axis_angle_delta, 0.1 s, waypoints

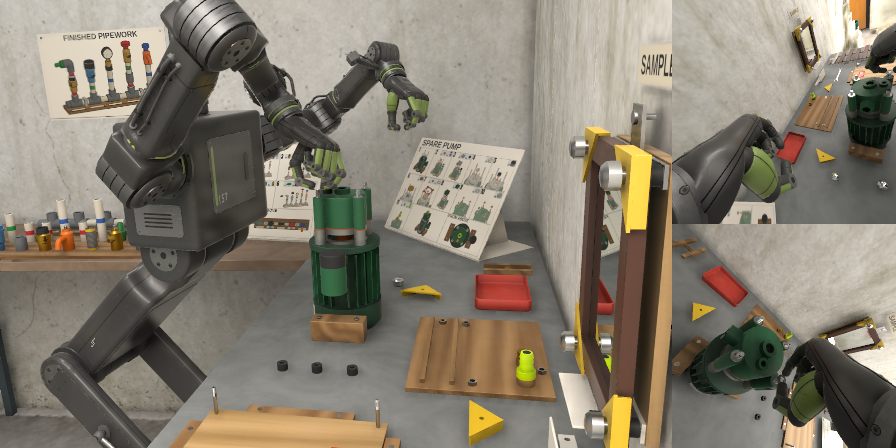R 299 -42 270, 1 -24 -97, 100 4 0, 3, tips 18 33 107, 18 58 108, 7 44 67, -10 41 60, -22 40 54. L 371 297 338, 0 -26 -97, -82 55 -15, 8, tips 18 -30 106, 18 -64 108, 6 -43 74, -10 -40 66, -22 -39 60. Base. Camera 724 -1034 487, -36 90 -25, 93 36 -5

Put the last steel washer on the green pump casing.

right position: 0.1 0.1 0.0; rotation: 0.02 -0.79 -0.61 0.5; gripper: 0.0; thumb: 0.0 0.3 -0.2; index: 0.1 -0.5 -0.3; middle: 0.0 0.0 -0.1; ring: 0.0 0.0 0.0; little: 0.1 0.1 -0.1
left position: 0.0 0.1 0.0; gripper: 0.9; thumb: 0.0 0.0 0.0; index: 0.0 0.0 0.0; middle: 0.0 0.0 0.0; ring: 0.0 0.0 0.0; little: 0.0 0.0 0.0
base: 0.0 0.0 0.0
